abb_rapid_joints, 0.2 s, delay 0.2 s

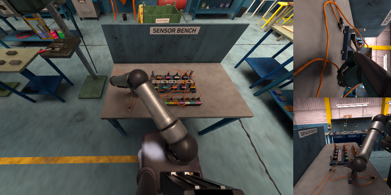R joints -36 71 11 58 130 -94 -94, 515 223 44, -47 -51 -72, 74 -68 0, 3, tips 15 34 124, 16 59 126, 7 45 64, -10 42 57, -22 41 51. Torso joints 751. Base. Head 0 57. Camera 13 156 763, 54 0 -84, 0 -100 0
MoveAbsJ [-35.6,71.1,10.5,57.7,129.7,-94.5,-93.8], vmax, fine, tool0;
g_MoveTo 3.2;
Set_thumb [15.2,33.6,124.4];
Set_index [15.6,59.0,125.6];
Set_middle [6.6,44.6,63.8];
Set_ring [-10.0,41.7,57.0];
Set_little [-21.7,41.5,51.5];
Set_torso [751.5];
Set_base [0.0,0.0,0.0];
Set_head [0.0,57.3];

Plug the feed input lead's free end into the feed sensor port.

MoveAbsJ [-36.2,55.9,8.3,72.2,128.5,-88.9,-82.7], vmax, fine, tool0;
g_MoveTo 0.0;
Set_thumb [15.9,40.7,122.4];
Set_index [16.7,51.9,123.5];
Set_middle [6.6,44.6,63.6];
Set_ring [-10.4,41.2,57.7];
Set_little [-21.0,40.7,52.1];
Set_base [-0.1,0.0,0.0];
